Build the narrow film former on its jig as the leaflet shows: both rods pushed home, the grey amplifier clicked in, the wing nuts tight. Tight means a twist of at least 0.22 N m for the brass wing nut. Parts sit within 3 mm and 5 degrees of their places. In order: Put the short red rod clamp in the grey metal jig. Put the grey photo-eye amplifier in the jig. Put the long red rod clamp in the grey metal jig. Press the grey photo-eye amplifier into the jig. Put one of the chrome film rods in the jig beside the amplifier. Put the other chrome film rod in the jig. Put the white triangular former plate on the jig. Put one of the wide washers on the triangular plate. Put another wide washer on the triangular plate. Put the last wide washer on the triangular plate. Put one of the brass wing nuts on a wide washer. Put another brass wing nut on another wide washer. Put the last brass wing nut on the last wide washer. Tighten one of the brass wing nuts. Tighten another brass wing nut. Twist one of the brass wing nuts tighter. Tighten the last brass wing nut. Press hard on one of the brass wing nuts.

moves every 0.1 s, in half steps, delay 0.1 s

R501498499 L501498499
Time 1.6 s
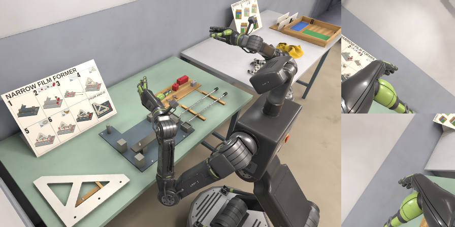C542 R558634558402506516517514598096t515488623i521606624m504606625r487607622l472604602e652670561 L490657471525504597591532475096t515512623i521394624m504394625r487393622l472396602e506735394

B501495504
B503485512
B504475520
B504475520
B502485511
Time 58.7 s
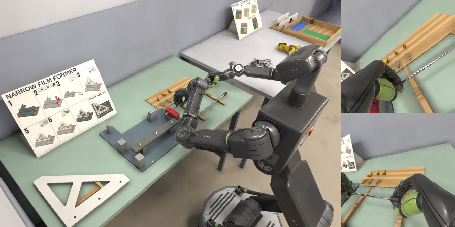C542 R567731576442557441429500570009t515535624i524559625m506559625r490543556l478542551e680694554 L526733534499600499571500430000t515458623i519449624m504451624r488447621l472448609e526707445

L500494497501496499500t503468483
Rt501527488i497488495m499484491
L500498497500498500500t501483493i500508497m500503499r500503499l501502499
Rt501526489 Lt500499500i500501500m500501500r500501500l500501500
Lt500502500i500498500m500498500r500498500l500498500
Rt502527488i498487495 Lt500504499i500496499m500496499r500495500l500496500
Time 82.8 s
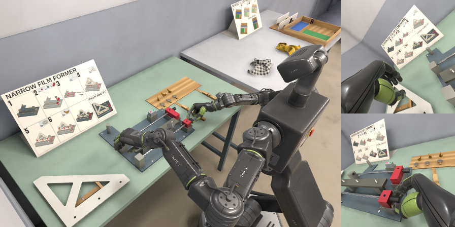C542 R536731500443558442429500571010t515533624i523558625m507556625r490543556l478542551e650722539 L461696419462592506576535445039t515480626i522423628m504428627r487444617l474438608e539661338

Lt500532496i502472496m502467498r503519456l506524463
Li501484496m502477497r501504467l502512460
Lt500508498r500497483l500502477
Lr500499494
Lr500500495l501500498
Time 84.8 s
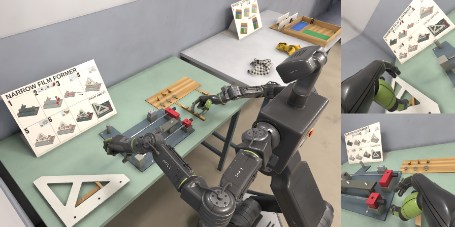C542 R549725517446570454433496574029t515525624i524569625m507569625r490540565l479539559e662710549 L447704413464593502583533456055t515488625i524417626m506419626r490460566l479461559e533664342

R561472583529510481500 L431524471506478500500t500497500i500504500m500503500
R561472583529510481500e544438523 L431520471504478501500t500502500i500500499m500501500
R560474585529510481500e543440519 L434520473504478501500t500493499i500504499m500505499r500500499l500500499
R560474585529510481500e543446513 L439522475506480500500t500497500i500503500m500501500l501500500
R561474583529510481500 L440526473506480497500t500490499i500506500m500504499r500500499l500500499
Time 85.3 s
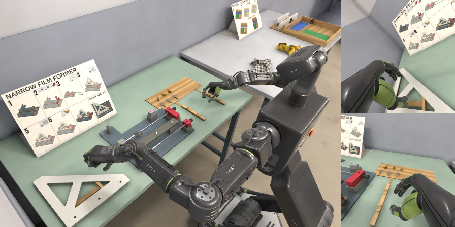C542 R564719538455586478438488577028t515526624i524568625m507569625r490540566l479539559e674695555 L431710406465594500590534473046t515484624i524421625m506424625r490460566l479461559e525668348

R561474583531510482500 L441530475504480496500t500501500i500501500m500498500r500500501l500500501
R560476582531510482500 L447536477504482496500i500499500
R560476582529510481500 L453540480504484493500
R561474583529510481500 L459544483504486490500
R560476585529510481500 L464544485503488489500r500500499
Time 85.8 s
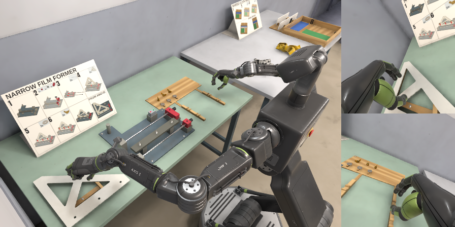C542 R581713561470595506442477578028t515526624i524568625m507569625r490540566l479539559e685685555 L416720399471596499595529490045t515483624i524423625m506423625r490460567l479461560e517674358

R559476583529510484500 L469542487501490490500
R551480571525510485500 L474538489503492491500
R542484554520508488500 L479532491503492491500
R526490533513504493500 L486520492
R512494514 L494506497
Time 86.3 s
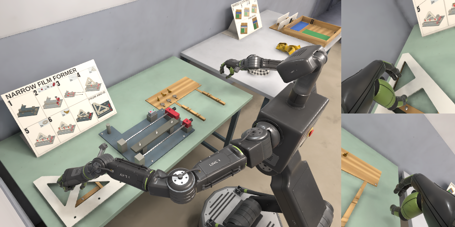C542 R594708581485594529444468576028t515526624i524568625m507569625r490540566l479539559e692681553 L408732396480598499598520498045t515483624i524423625m506423625r490460566l479461560e512679368

R506498503501500499500 L501500499500500500500
L503496500
hold
hold
hold
R504500501 L501494499
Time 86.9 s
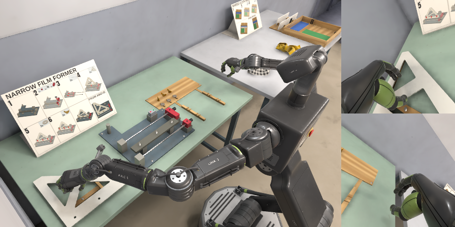C542 R595708582486594530444467576028t515526624i524568625m507569625r490540566l479539559e692681553 L408732396481598499598519498045t515483624i524423625m506423625r490460566l479461560e512679369

hold
hold
hold
L506516500
L507536501
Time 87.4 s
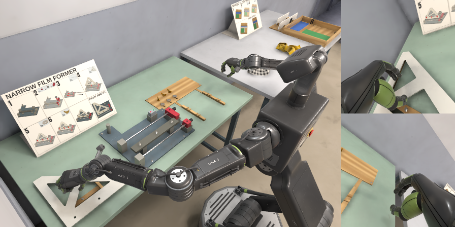C542 R595708582486594530444467576028t515526624i524568625m507569625r490540566l479539559e692681553 L408735396481598499598519498045t515483624i524423625m506423625r490460566l479461560e512680369

L506538500
L503528500
L503514500
hold
hold
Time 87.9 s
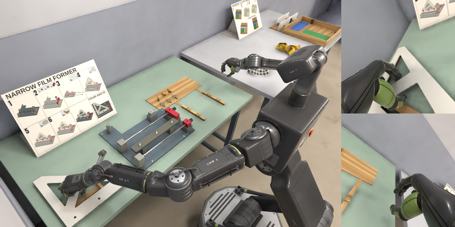C542 R595708582486594530444467576028t515526624i524568625m507569625r490540566l479539559e692681553 L408740396481598499598519498045t515483624i524423625m506423625r490460566l479461560e512682370

Lt500495500i500505500m500504500
hold
Lt500495500i500505500m500504500
L503496500t500496500i500505500m500504500
Lt500497500i500505500m500504500
Lt500496500i500505500m500504500
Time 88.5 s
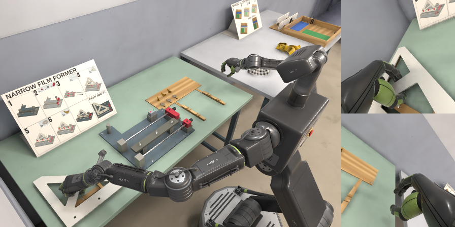C542 R595708582486594530444467576028t515526624i524568625m507569625r490540566l479539559e692681553 L408740396481598499598519498032t515477624i524430626m506429625r490460566l479461560e512682370

Lt500499500i500499500m500499500
Lt500495499i499503499m500502499l500500499
Lt501488497i499507498m500505498r500500497l501500497
Lt501484496i499510498m500508498
L503494500r500500497l501499497
L503482500t501484496i499510498m499508498r500500497l501500497
L503468500l500500498
L503454500i499509498r500500497l500500498
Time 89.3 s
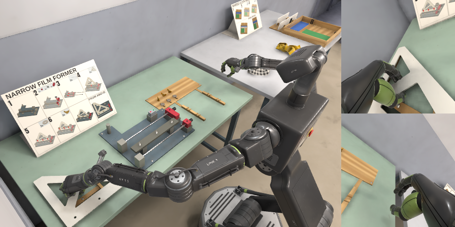C542 R595708582486594530444467576028t515526624i524568625m507569625r490540566l479539559e692681553 L408738396481598499598519498029t515475624i524431625m506431625r490460561l479461555e512681369

L504450501r500500497l500500498
L504464501
Lm500506498r500499498l500499498
hold
hold
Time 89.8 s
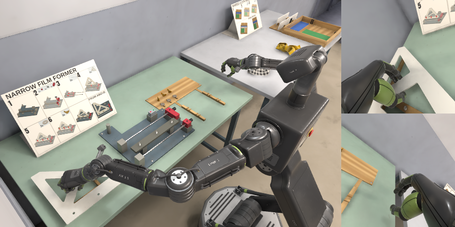C542 R595708582486594530444467576028t515526624i524568625m507569625r490540566l479539559e693681553 L408732396480598499598520498029t515475624i524431625m506431625r490460558l479460552e512679368

L503494500r499499499l500499499
R501500499t500499500i500501500m500501500
R484504488494498506500e489500506
R463508473488496510500 Lr500499499
R444512458481492515500
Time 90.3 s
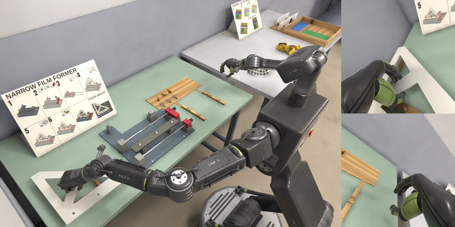C542 R589709577481595524444469577030t515525624i524569625m507570625r490540566l479539559e690681554 L408732396480598499598520498029t515475624i524431625m506431625r490458556l478459551e512680368

R431514448475490518500
R424514444471490519500
R422512443471490519500
R422510443471490519500
R422506443472490520500e444526504
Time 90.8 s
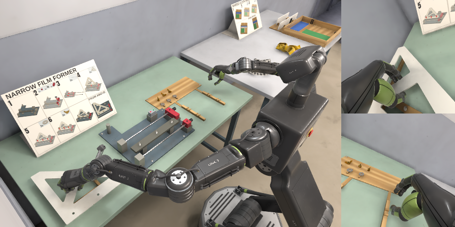C542 R569713563465594499441479578030t515525624i524569625m507570625r490540566l479539559e675689557 L408732396480598499598520498029t515475624i524431625m506431625r490458556l478458551e512680368

R422506443472490520500e443526501
R422506443471488519500
R422508443471488519500
R422508445472490518500
R427514447472492518500
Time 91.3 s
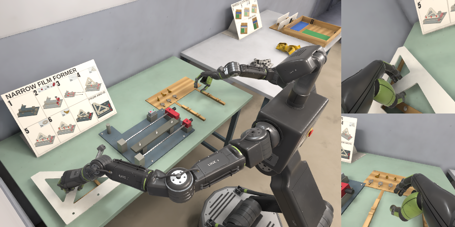C542 R546715546452583471436489576030t515525624i524569625m507570625r490540566l479539559e659698555 L408732396480598499598520498029t515475624i524431625m506431625r490458556l478458551e512679367

R429518449475492518500
R432526452476492516500e449536479
R435532452475492515500e450534477
R441538455476492513500
R445540459479492513500
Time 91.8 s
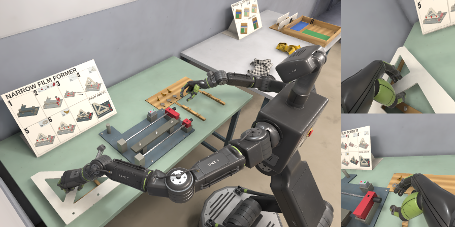C542 R527723532445566450431498572030t515525624i524569625m507570625r490540566l479539559e646708550 L408733396480598499598520498029t515475624i524431625m506431625r490458556l478458551e512679367

R454536467483494512500
R468528475487496507500
R484514488493498504500
hold
hold
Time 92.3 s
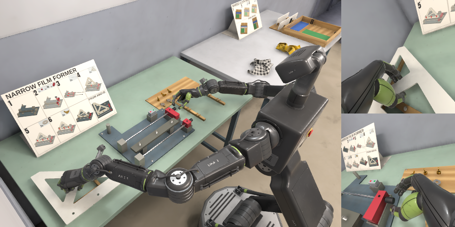C542 R519729527443558441428500570030t515525624i524569625m507570625r490540566l479539559e640713545 L408732396480598499598520498029t515475624i524431625m506431625r490458556l478458551e512679367

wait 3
R506496500
hold
Lt500483496r500499499
hold
hold
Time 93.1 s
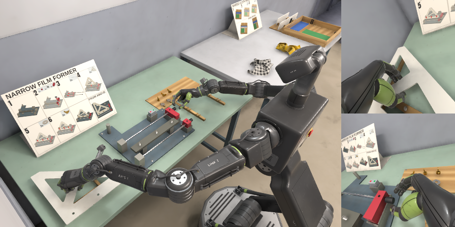C542 R519728527443558442429500570030t515525624i524569625m507570625r490540566l479539559e640713545 L408732396480598499598520498029t515475624i524432625m506431625r490458556l478458551e512679367

R494502492
R487508485
R484510482
R487506485
R494502492
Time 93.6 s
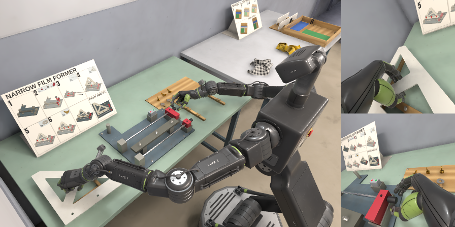C542 R516731523443558441428500570030t515525624i524569625m507570625r490540566l479539559e637714543 L408732396480598499598520498029t514476624i524432625m506431625r490457556l478458551e512679367

hold
hold
Rt500505500i500495500m500495500
hold
R503498500i500495500m500495500
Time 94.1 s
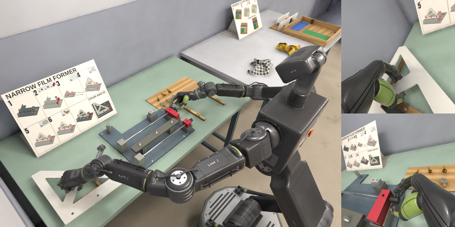C542 R515731523443558442429500570022t515529624i524565625m507565625r490540566l479539559e636715542 L408732396480598499598520498029t514476624i524432625m506431625r490457556l478458551e512679367

Rt500504500i500495500m500495500
Ri500495500m500495500 Lt503483495
Rt500504500i500495500m500495500
Rt500504500i500495500m500495500
Rt500507498i499497499m499497498
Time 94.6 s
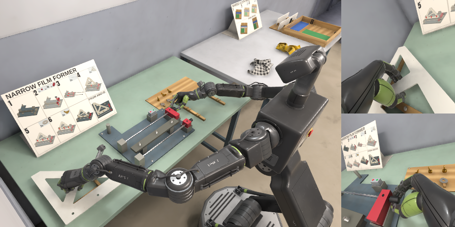C542 R515731523443558442429500570013t515532625i524559626m507560626r490540566l479539559e636715542 L408732396480598499598520498029t515475624i524432625m506431625r490457556l478458551e512679367

Rt502521492i498491496m499491495r500500498l500501498
Rt504533484i497485493m499485491r500500497l501500497
Rt504534483i497483492m499484491l501500497
R500498497i497482492m499483491r500500497l501500497
R497498494r500500497
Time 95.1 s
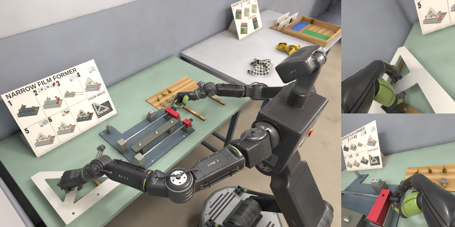C542 R515731523443558442429500570010t516535623i523559625m508560625r490540562l479539556e636715542 L408732396480598499598520498029t515475624i524432625m506431625r490457556l478458551e512679367

R494498492l500500498
R496496493t502526489i498486495m497487494
Rt501510497i499496499m498496498r500500501l501500500
Rt500499500i500502500m500501500l500500501
Rt501497500i500504500m501503500
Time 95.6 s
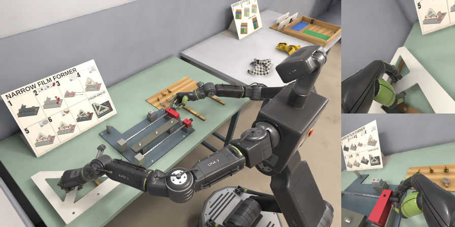C542 R514731522443558442429500570014t515532624i523560625m508561625r490540561l479539555e635715542 L408732396480598499598520498029t515475624i524432625m506431625r490457556l478458551e512679367

Rt501496500i500505500m501505500 Lt500483496
Rt500493500i500509500m500508500r500500502l500500502
Ri500510501m499506500
R501498499i501510501m498503500r500500502
R503496500t500499500i501507501r500500502l500500502
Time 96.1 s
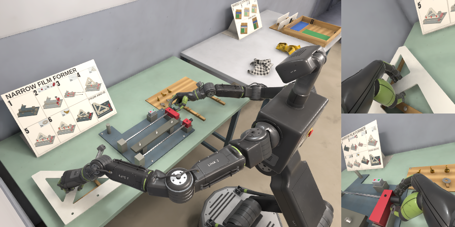C542 R514731521443558442429500570029t515525624i523570625m507569625r490540564l479539557e635715541 L408732396480598499598520498029t514476624i524432625m506431625r490457556l478458551e512679367

R516490512i501500500r500500502
R529484528i500496500l500500502
R533482532e527480523
R530482526r500500501
R519488515
